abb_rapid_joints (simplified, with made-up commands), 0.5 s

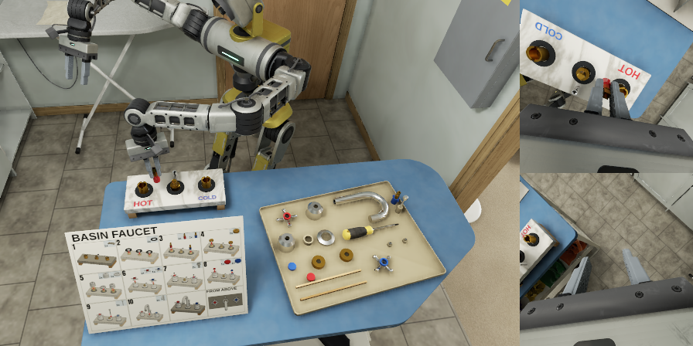R joints 138 65 -124 103 -79 70 21, 498 -319 296, 46 12 -88, 24 -97 0, 52. L joints 98 12 -97 69 -90 93 117, 537 74 168, 9 17 -98, 87 -49 -1, 12. Torso joints 436. Base. Camera 922 748 1040, -52 -38 -76, -63 77 5
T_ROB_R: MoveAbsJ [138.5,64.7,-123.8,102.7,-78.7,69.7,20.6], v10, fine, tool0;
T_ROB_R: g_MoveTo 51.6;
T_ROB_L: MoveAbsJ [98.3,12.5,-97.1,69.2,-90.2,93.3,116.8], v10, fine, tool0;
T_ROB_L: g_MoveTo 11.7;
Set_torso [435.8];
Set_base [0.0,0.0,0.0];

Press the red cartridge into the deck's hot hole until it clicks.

T_ROB_R: MoveAbsJ [138.5,64.7,-123.8,102.7,-78.6,69.7,20.5], v10, fine, tool0;
T_ROB_L: MoveAbsJ [95.8,-0.2,-97.4,50.7,-91.3,91.9,110.8], v150, fine, tool0;
T_ROB_L: g_MoveTo 1.9;
